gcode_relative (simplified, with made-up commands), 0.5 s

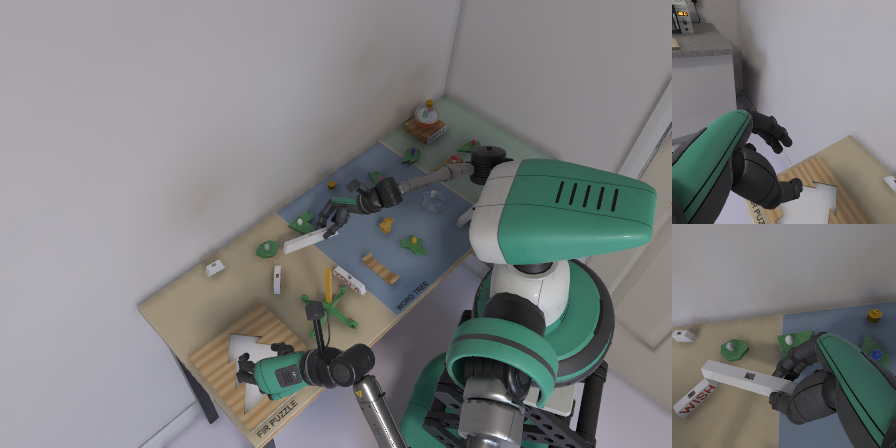R 577 -96 69, 28 65 -70, 80 -56 -20, 11, tips 15 32 124, 23 58 125, 6 58 125, -10 40 60, -21 39 54. L 482 369 283, 58 -41 -70, -58 -81 0, 40, tips 15 -19 124, 24 -74 125, 7 -74 125, -10 -40 66, -21 -39 60. Base. Camera 168 723 1235, 26 -57 -78, -91 -42 0

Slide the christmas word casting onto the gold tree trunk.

T1 G91 G1 X22.1 Y4.2 Z40.1 A12.1 B9.7 C-13.2 S0.0
T1 M100 (thumb) 0.5 1.4 -1.0
T1 M100 (middle) -0.2 -1.1 -1.2
T1 M100 (ring) 0.2 0.9 -2.7
T1 M100 (little) -0.4 1.0 -1.2
T2 G91 G1 X0.0 Y0.0 Z0.0 A0.0 B0.0 C0.0 S39.6
